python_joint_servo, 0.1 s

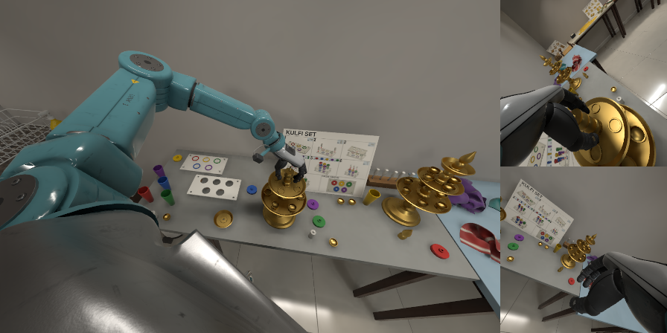R joints 63 85 -45 125 80 -71 29, 409 -353 417, 1 1 -100, 98 20 1, 30, tips 15 25 124, 24 70 125, 6 70 125. L joints 104 50 -124 103 102 -28 -15, 471 186 254, 0 1 -100, -53 85 0, 39, tips 15 -20 124, 24 -74 126, 7 -74 125. Torso joints 461. Base. Head 39 46. Camera 90 51 699, 55 44 -72, 63 -78 0
right.servo_j([1.102, 1.484, -0.782, 2.177, 1.395, -1.248, 0.505])
right.gripper.move(0.030)
right.move_thumb(0.015, 0.025, 0.124)
right.move_index(0.024, 0.070, 0.125)
right.move_middle(0.006, 0.070, 0.125)
left.servo_j([1.817, 0.868, -2.167, 1.793, 1.776, -0.486, -0.256])
left.gripper.move(0.039)
left.move_thumb(0.015, -0.020, 0.124)
left.move_index(0.024, -0.074, 0.126)
left.move_middle(0.007, -0.074, 0.125)
torso.move(0.461)
base.move(0.000, 0.000, 0.000)
head.move(0.675, 0.797)

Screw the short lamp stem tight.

right.servo_j([1.092, 1.483, -0.778, 2.179, 1.390, -1.246, 0.507])
right.move_thumb(0.015, 0.026, 0.124)
left.servo_j([1.867, 0.863, -2.236, 1.887, 1.356, -0.456, 0.359])
left.move_thumb(0.015, -0.019, 0.124)
left.move_middle(0.006, -0.073, 0.125)
torso.move(0.463)
head.move(0.674, 0.797)
